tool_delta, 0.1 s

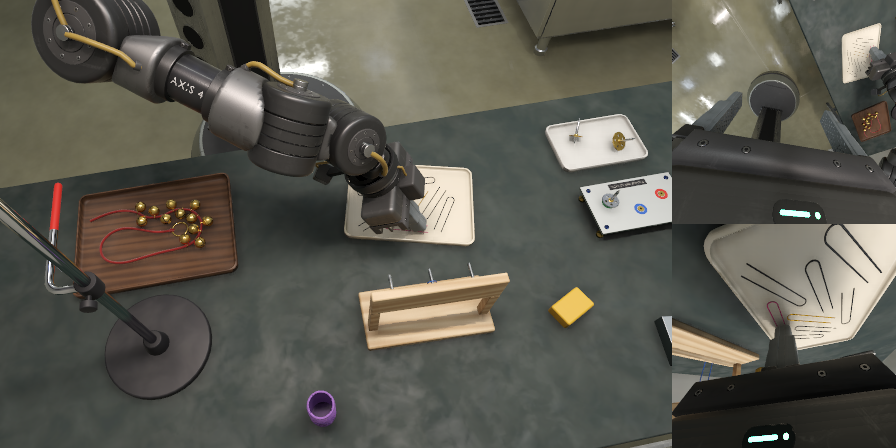R 103 649 361, 50 87 -7, 13 0 99, 0. L 180 281 701, 0 100 0, -57 0 -82, 110. Camera 669, -2 87 48, 100 2 0

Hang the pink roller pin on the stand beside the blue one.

R498501498500500500517 L501500500
